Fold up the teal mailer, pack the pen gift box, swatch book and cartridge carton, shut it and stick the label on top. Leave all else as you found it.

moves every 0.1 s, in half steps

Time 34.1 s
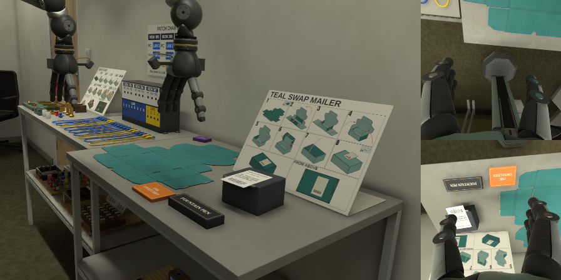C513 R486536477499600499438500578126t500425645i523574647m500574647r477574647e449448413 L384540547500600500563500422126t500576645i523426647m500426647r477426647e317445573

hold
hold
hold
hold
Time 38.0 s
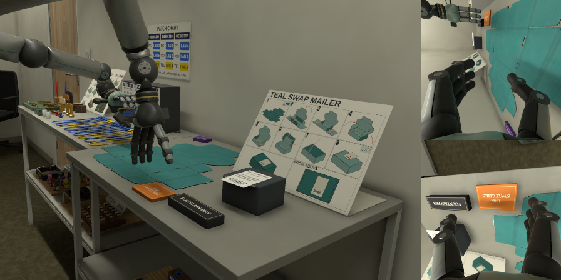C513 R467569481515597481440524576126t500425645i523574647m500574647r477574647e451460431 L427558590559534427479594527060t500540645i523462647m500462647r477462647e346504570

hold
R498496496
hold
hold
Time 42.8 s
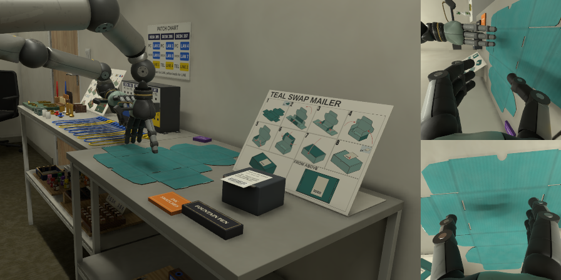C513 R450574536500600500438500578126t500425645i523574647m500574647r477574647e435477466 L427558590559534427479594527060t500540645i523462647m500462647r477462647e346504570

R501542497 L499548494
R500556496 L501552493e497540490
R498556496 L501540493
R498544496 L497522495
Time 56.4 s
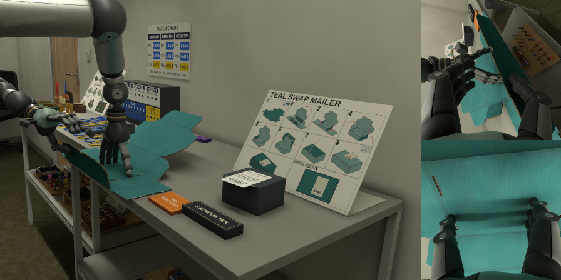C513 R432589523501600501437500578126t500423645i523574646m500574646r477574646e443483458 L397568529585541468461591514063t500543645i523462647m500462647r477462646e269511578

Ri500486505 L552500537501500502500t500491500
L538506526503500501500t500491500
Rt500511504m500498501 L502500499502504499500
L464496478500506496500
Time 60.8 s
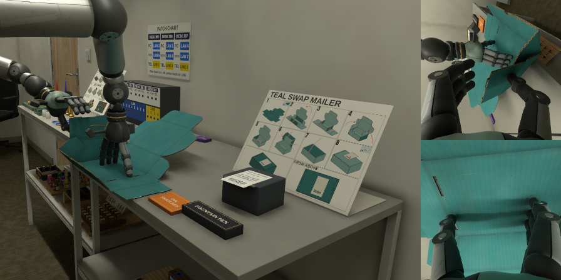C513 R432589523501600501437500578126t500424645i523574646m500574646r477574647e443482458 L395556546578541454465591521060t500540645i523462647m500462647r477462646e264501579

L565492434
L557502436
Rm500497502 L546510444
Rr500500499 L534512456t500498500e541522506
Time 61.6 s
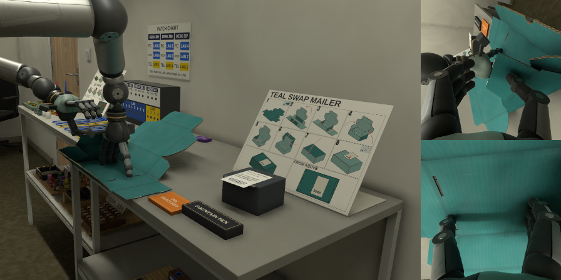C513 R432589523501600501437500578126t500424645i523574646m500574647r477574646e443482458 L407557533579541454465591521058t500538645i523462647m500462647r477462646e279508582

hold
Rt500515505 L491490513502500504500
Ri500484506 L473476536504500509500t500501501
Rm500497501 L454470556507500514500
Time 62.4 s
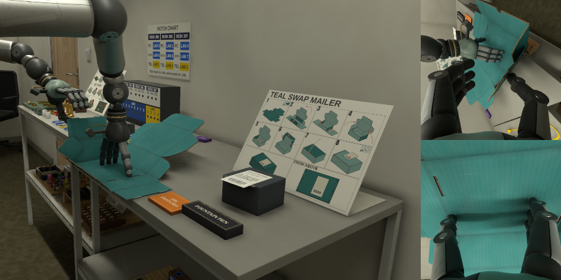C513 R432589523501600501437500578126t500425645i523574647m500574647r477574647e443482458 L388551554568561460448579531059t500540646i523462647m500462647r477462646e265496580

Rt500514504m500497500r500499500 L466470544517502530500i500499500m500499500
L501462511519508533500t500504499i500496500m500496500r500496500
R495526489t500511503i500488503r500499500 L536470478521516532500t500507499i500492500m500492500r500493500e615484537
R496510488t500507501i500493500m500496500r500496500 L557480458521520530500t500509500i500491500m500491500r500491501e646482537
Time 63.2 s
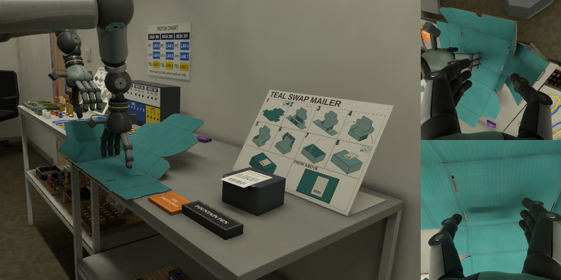C513 R434579520498600506437494577108t500436645i523562647m500561647r477562647e447477451 L401548545527593475432537564075t500547645i523454647m500454647r477455647e309484586

R534452456526496512500t500508500i500489500m500489500r500489500 L549538446529514526500t500511500i500489500m500489500r500489500e648440460
R540472451529496513500i500489500m500488500r500489500 L550548448529512526500t500511500i500489500m500489500r500489500e650438438
R544476453531498513500t500506499i500490499m500489500r500489499 L551554450529512526500e649436419
R542480454531498513500t500507499i500489499m500488500r500489499 L544568458524512521500e631452412
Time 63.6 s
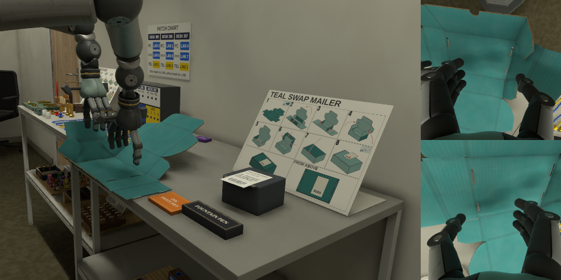C513 R443573510488596527437472572087t500443645i523549647m500548646r477549646e456476425 L412559535506600493434509575097t500558645i523443647m500443647r477443647e340470573

R539478453530496514500t500508499i500489500m500488500r500488500 L534584465519510515500e606492422
R536482455530496514500t500509499i500495500m500495500r500494500 L519600479512506510500e575536449
R537484462530496512500t500509500i500495500m500495500r500495500 L506602490e544556476
R538490470531494509500t500510500i500496500r500497500 L499582498
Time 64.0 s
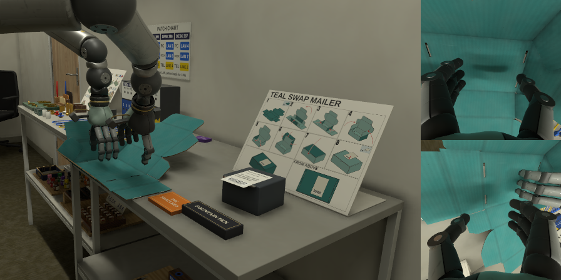C513 R451569502478586547438451561070t500452645i523541646m500540646r477540646e458481399 L416580531499600500437499577099t500559645i523442647m500442647r477443647e357474562

R539496476531494509500t500506500i500499500m500499500r500499500 L497556499e509544500
R541506484533492508500t500512499i500492499m500492499r500492499 L497540499e505542502
R541514493534492505500t500501500i500498500m500499500r500499500 L497530499
R544520498533492504500t500503500 L498520501
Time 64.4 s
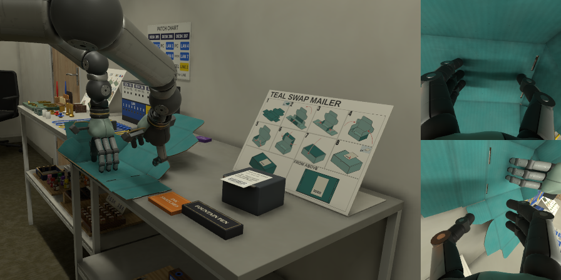C513 R460570499471570565438434543058t500460644i523536646m500536646r477536646e456488386 L417587530501600499437501577098t500559645i523443647m500443647r477443647e359481562

R542524504533490504500r500502501 L496514502
R545528509535490503500
R547528508534490501500
R543526510534490501500
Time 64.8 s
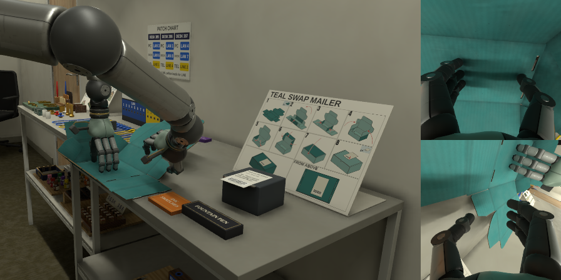C513 R470575501464551578437425520060t500460645i523537646m500537646r477538647e456497387 L417587530501600499437501577099t500559645i523443647m500443647r477443647e358482562

R538526514537490502500
R512520528530492501500 Li500500499m500500499r500499499
R475512544518496500500
R460502549511498499500
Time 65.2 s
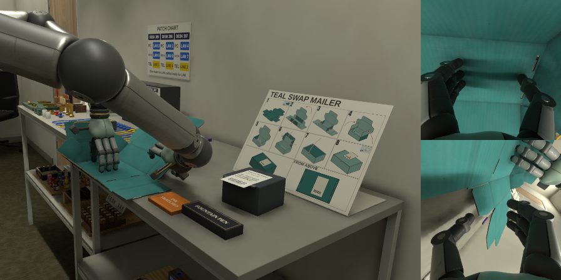C513 R470579508459536584437422503060t500460645i523537646m500537646r477538647e455508393 L417587530501600499437501577099t500560645i523443646m500443646r477443646e358482562

R463500538506498499500 Lm500499500r500499500
R479500521
R491498509 Li500499501
R497498504 Lm500499501r500499501
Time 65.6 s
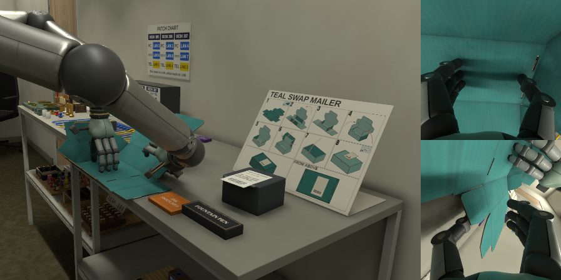C513 R467579512458534584437422501060t500460645i523537646m500537646r477538647e455510395 L417587530501600500437501577099t500559645i523443646m500443646r477443646e359482562

Rt500501500
hold
hold
hold
R499500503t500501501
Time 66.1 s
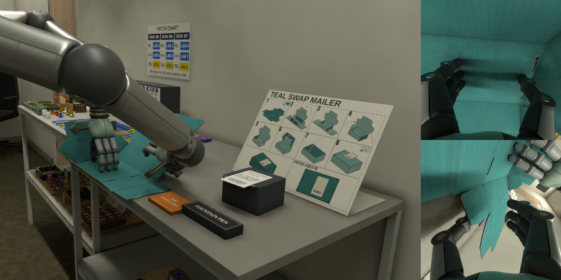C513 R467579512458534584437422501060t500460645i523537646m500537646r477538647e455510395 L417587530501600499437501577099t500559645i523443647m500443647r477443647e358482562

hold
Rt500501500
Lr500498500
hold
R494494496502500499500 L496514502
R481482480507498496500 L496520502
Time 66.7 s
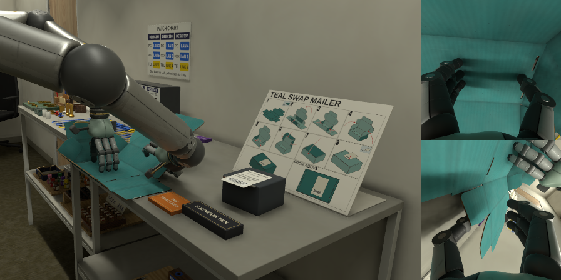C513 R466579512458534584437422500059t500461645i523537646m500537646r477538647e455510395 L417587530501600499437501577099t500559645i523442647m500443647r477443647e358482562

R466472468511496495500 L496524502
R451470469t500499500 L496526502
R439470481e495480458
R435474499e497480472 Lt500499500
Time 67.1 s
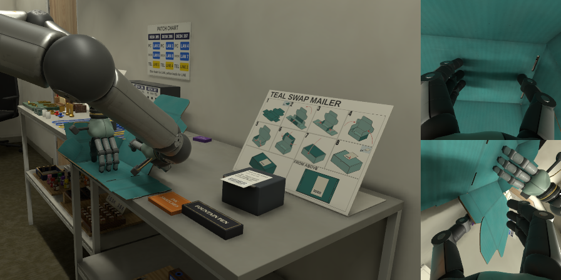C513 R457572506458531585435424496060t500460645i523537646m500537646r477538647e454507385 L417587530501600499437501577099t500560645i523443646m500443647r477443647e358482562

R433480518t500501500 Li500499501
R440488537t500502500
R451492549
R470498551
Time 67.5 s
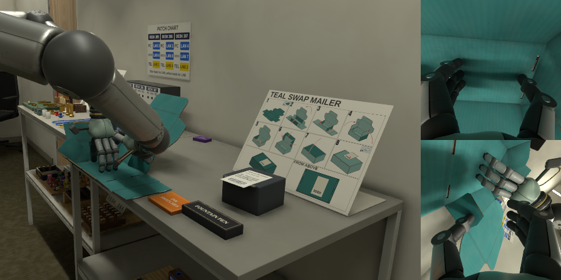C513 R444569512458531585435424496061t500459645i523537646m500537646r477538647e454506386 L417587530501600499437502577099t500559644i523443647m500443647r477443647e358482562

R488500539t500503500
R518504500497502504500
R539504462496502509500 Lt500499501
R558506437495504512500
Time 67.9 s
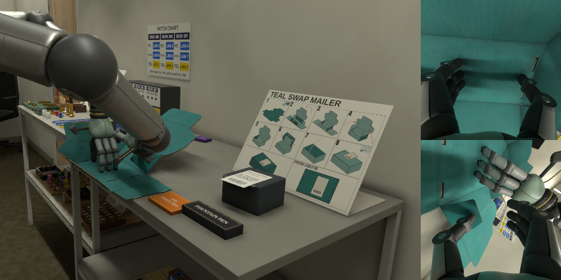C513 R446570513458531585437422498058t500462645i523537646m500537646r477538647e454507387 L417587530501600499437502577099t500559644i523442647m500442647r477443647e358482562

R556506425492506515500e491482455
R527506415487510522500t500499500
R493504410482516527500
R463506409479522530500 Li500499500
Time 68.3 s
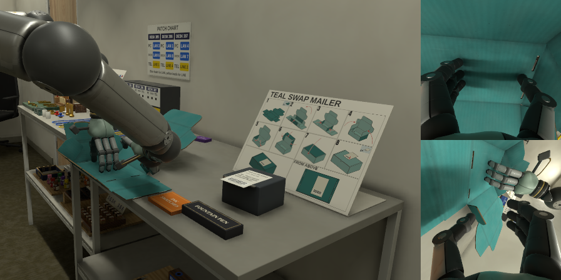C513 R453571494460533585451414510058t500462645i523537646m500537646r477538647e451503373 L417587530501600499437501577099t500560645i523443647m500443647r477443647e358482562

R448506414480524532500
R441510418480522532500 Lm500498500r500498500
R437518424479522530500 Lt500498501
R432532436481520525500
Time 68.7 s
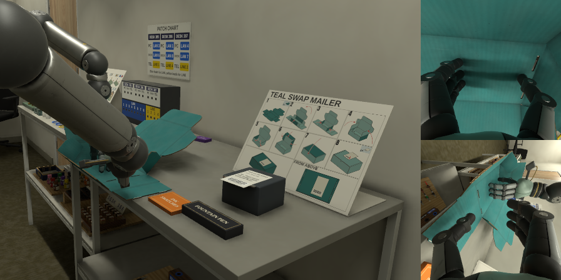C513 R441574476467538587476408531058t500461645i523537646m500537646r477538647e440499355 L417587530501600499437501577099t500560645i523443647m500443647r477442647e358482562

R433536464485514519500
R439522513492508511500
R452500551
R479478562e524510535 Lt500498501
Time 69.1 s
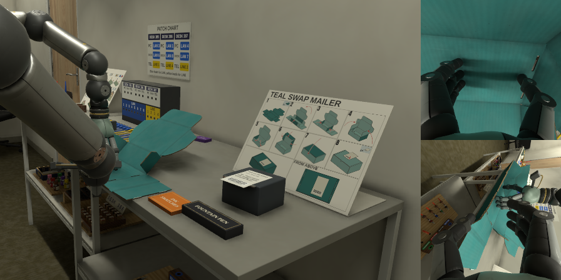C513 R428578476470541586486409538059t500461645i523537646m500537646r477538647e439501354 L417587530501600499437501577099t500559645i523442646m500443647r477442647e358482562

R504464556e522500531
R513458558e523498533
R507460559
R493468566501500502500
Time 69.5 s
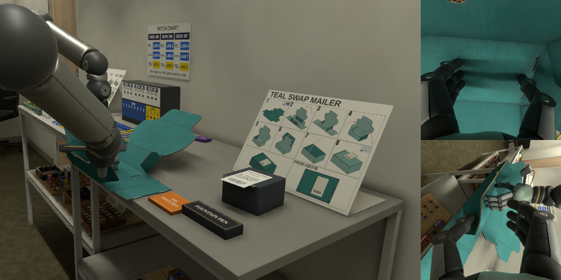C513 R429570488470541586486409538061t500459645i523537646m500537646r477538647e444501360 L417587530501600499437501577099t500559645i523442646m500442646r477442647e358482562

R476482564
R468494552500500500500t500502500 Lt500498502
R468500534
R479502517t500502500
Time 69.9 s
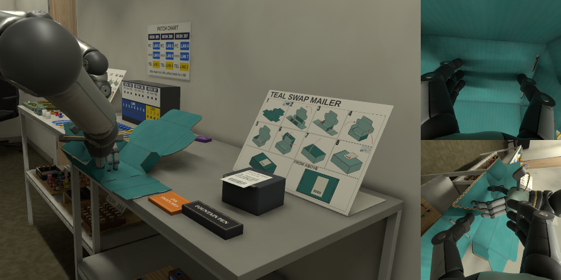C513 R423568499470541586486409539060t500460645i523537646m500537646r477538647e448504368 L417587530501600500437501577099t500559645i523442646m500443647r477442647e359482562

Rt500502500 Lt500498501
hold
hold
Lt500498500i500499501
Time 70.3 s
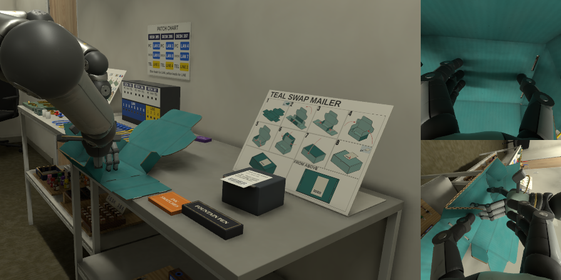C513 R422568499470541586486409538059t500461645i523537646m500537646r477538647e448504369 L417587530500600500437501577099t500559646i523442646m500443647r477442647e359482562

hold
R502502504
hold
Lr500499500
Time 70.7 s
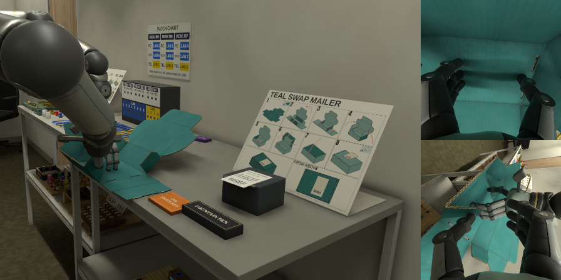C513 R423568499470541586486409538058t500462645i523537646m500537646r477538647e448504369 L417587530501600499437501577099t500559645i523442647m500442647r477442647e359482562

hold
Lt500498500
hold
Rt500499500 L496522502
L496518502
R499500503 L499518503503500501500
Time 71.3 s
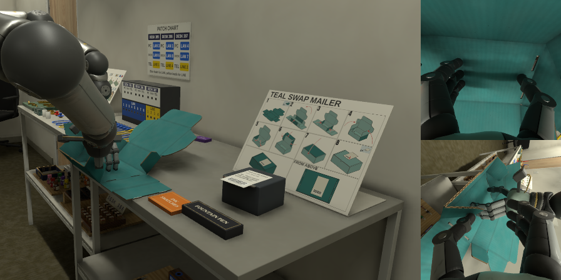C513 R423568499470541586486409538058t500461645i523537646m500537646r477538647e448504369 L417587531500600499437501578099t500559645i523442647m500442647r477442647e358482562

R499500503500502500500
R496500502 L496518502503502501500
R493500499 L493518499
R491500496 L491518496r500500501
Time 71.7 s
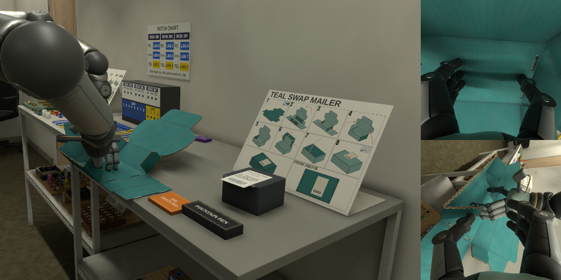C513 R422568499471541586487409539059t500461645i523537646m500537646r477538647e448504369 L417587531501600499437501578099t500559645i523442647m500442647r477442647e358482562

R488500495500502500500 L488518495t500499501
L487518493
R495500498t500499500 Li500501500m500501500r500501500
hold
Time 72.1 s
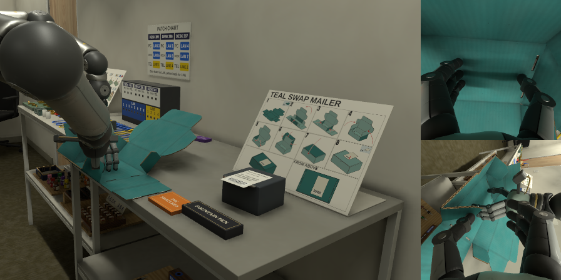C513 R421568499471541587487409539059t500461645i523537646m500537646r477538647e448504368 L417587530501600500437501578100t500559645i523442647m500442647r477442647e358482563

hold
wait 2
Lm500501500
R496498500
hold
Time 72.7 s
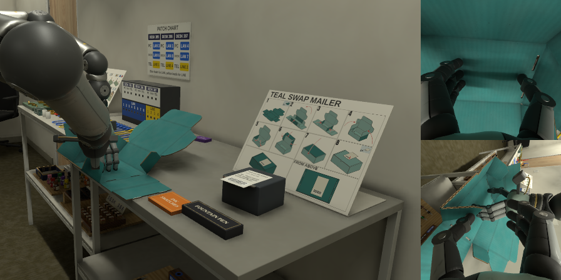C513 R421568498471541587487409539059t500460645i523537646m500537646r477538647e448504368 L417587530501600500437501578100t500560645i523443646m500442646r477442647e358482563

hold
R521504483 L487522496
R546510466500498500500 L487526496t500497500m500502500
R566514449 Li500500501
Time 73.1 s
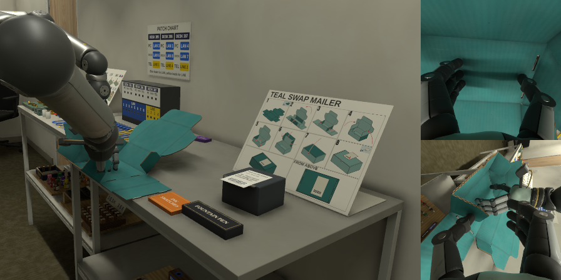C513 R428570493471541587487409538059t500460645i523537646m500537646r477538647e446503365 L417587530502600500437501578100t500560645i523443646m500442646r477442647e358482562

R574518438
R561520425501500502500 L487526496
R543524411503502501500t500501500 Lt500497501
R529526402504504500500
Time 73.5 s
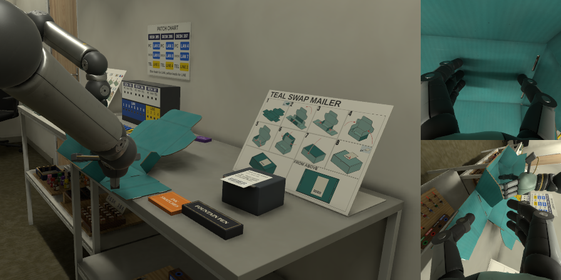C513 R440574476471539587488408537059t500460645i523537646m500537646r477538647e440500355 L417587530502600499437501578100t500560644i523442646m500442646r477442647e358482563

R522532406 Lm500501501
R518552433503502501500 Lr500501500
R513566471
R517552512e527524536
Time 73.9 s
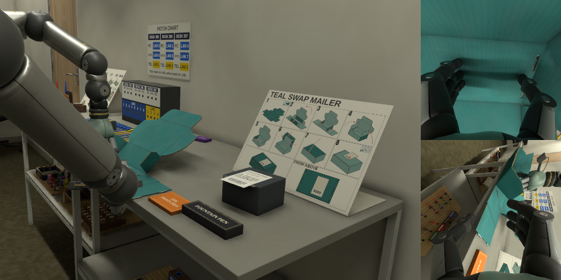C513 R444586464472537588489407536059t500461645i523537646m500537646r477538647e437500351 L417587530501600499437501578100t500560644i523442646m500443647r477442647e358482563

R522520540e530520541 Lt500496502
R522480545497498499500e519502524
R512450537495496498500e508486507
R501426533495496498500 Li500500501
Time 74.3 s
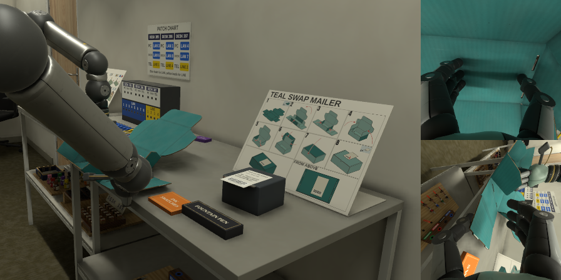C513 R448580473471539587487408537059t500461645i523537646m500537646r477538647e441501356 L417587530501600500437501578099t500560645i523443646m500443647r477443647e358482563

R491418536
R482422540497498499500t500499500 Lt500496501
R476428550t500501500 Lr500499500
R469438558t500501500
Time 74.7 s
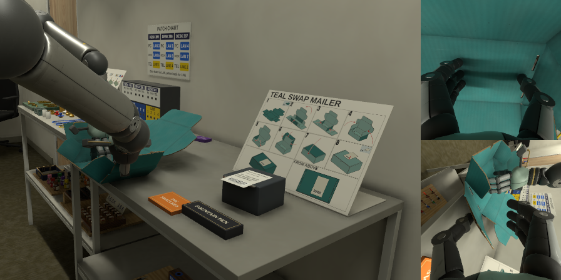C513 R444564482470541586486409539060t500460645i523537646m500537646r477538647e441497355 L417587530501600500437501578099t500559645i523442646m500443647r477443647e358482563

R463450565
R458464572 Lt500496500
R455478576e534506555
R451490576
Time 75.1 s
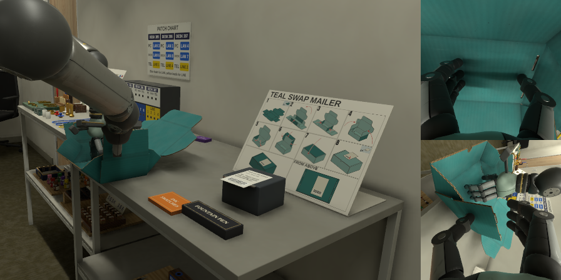C513 R435558497470541586486409539060t500460645i523537646m500537646r477538647e446498363 L417587530501600499437501578099t500559645i523442646m500442647r477442647e358482563

R449498572
R454506559t500502500
R462510546 Lr500501500
R479510524
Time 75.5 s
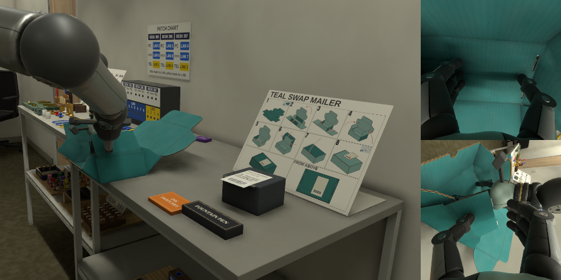C513 R427559508470541586486409539059t500461645i523537646m500537646r477538647e451501374 L417587530501600499437501578099t500559645i523442647m500442647r477442647e358482563

R491504509
hold
hold
Lt500495501
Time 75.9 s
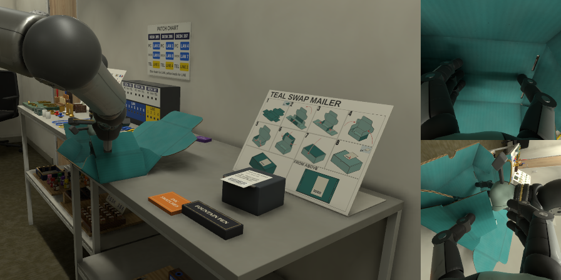C513 R426559509470541586486409539058t500461645i523537646m500537646r477538647e452502375 L417587530501600499437501578099t500559645i523442647m500442647r477443647e358482563

R505496493498500501500
R520482477495500498500
R536472455488500495500
R547472434483500493500t500499500 Lt500495502m500502501
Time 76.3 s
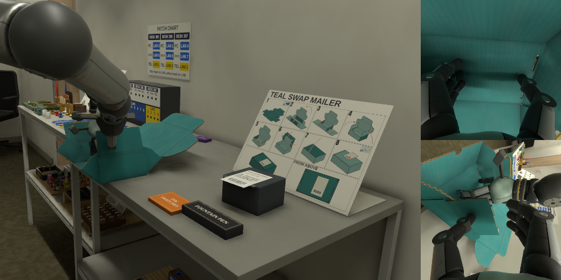C513 R432555502471547583484412544058t500462645i523537646m500537646r477538647e450498370 L417587530501600499437501578099t500559645i523442647m500442647r477443647e358482563

R554478424479500493500
R555492419477500494500
R554498424477500494500 Li500501501
R547496434474500493500
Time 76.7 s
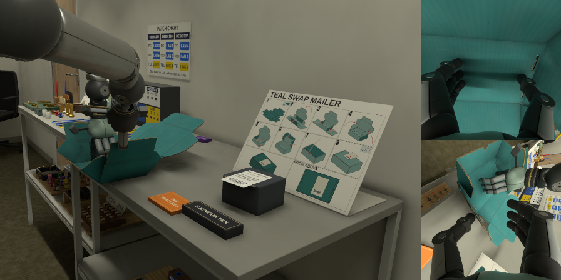C513 R444554484474562574480421558059t500461645i523537646m500537646r477538647e445492360 L417587530501600500437501578099t500559645i523442647m500442647r477443647e358482563

R534486456471498487500t500503500i500497500m500497500r500497500e505472502
R520476490471492483500t500507500i500493500m500493500r500493500 Lm500502500
R507474519471486479500t500510500i500490500m500490500r500490500
R498484537470480475500t500511500i500489500m500489500r500489500
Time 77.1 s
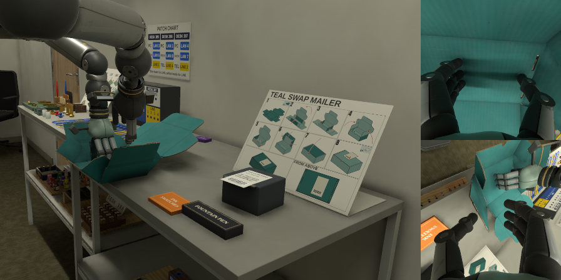C513 R448550483479578558465438571046t500467645i523530647m500531647r477531647e448486365 L417587530501600500437501578099t500559645i523442647m500442647r477443647e358482563

R496490545471476474500t500507499i500497500m500497500r500496500 Lt500495501
R495494547473476473500t500501500
R500500549474474475500t500502500i500498500m500498500r500498500
R513508556473468482500t500506499i500496499m500496499r500496499e523460631
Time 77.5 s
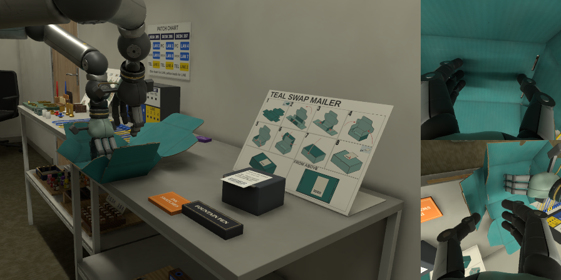C513 R448550492485591538441461571038t500472645i523527647m500527647r477527647e456479388 L417587530501600500437501578099t500559645i523442646m500442646r477443646e358482562

R530516563476466492500t500517495i500490498m500490498r500490498e513464634 L487528496501502502500
R545524563479468504500t500501500i500499500m500499500r500498500
R552530559484470513500i500501501m500500501 Lt500495500
R552534555487474515500e481490637
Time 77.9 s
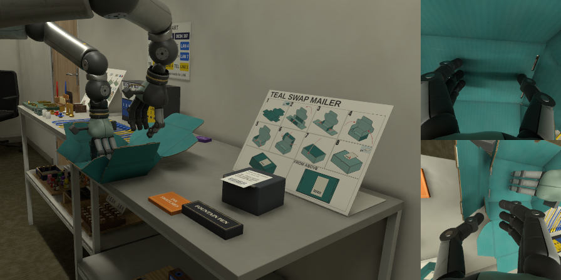C513 R458556505473594519427467560030t500477644i523524646m500524646r477523646e457474417 L417587530501600500437501578099t500559645i523442646m500442646r477442646e358482562

R549530549489476514500e468488641
R541520542492480511500e461498632 Lm500502501
R530514532494486505500 Lt500495501i500502502
R516506514496494502500
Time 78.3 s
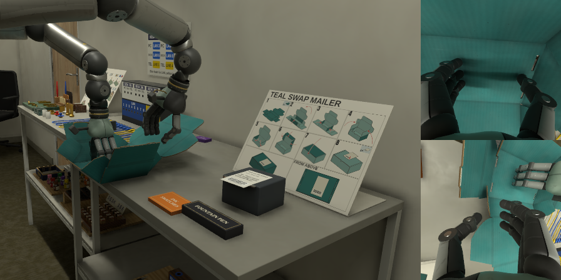C513 R466560513465593509422465552032t500474645i523524647m500524647r477524647e450473443 L416587531501600499437501578099t500559644i523442647m500442647r477442646e358482563

R504500504 Lm500503501
hold
hold
Lt500496502i500503501
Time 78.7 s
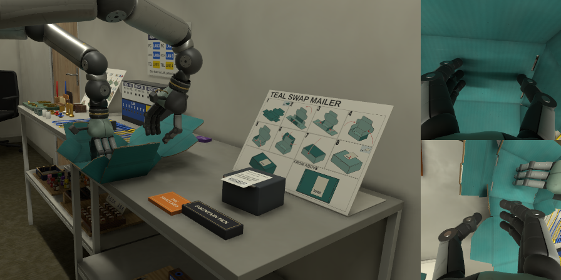C513 R466560513465593510422465552033t500474645i523524647m500524647r477524647e449473445 L416587530501600499437502578099t500559644i523442647m500442647r477443646e358482563

hold
R495518503498500501500 Lm500503500
R487544506496500504500i500499500m500499500r500499500 Lm500503500
R480562510495500507500t500503500i500496500m500495500r500496500
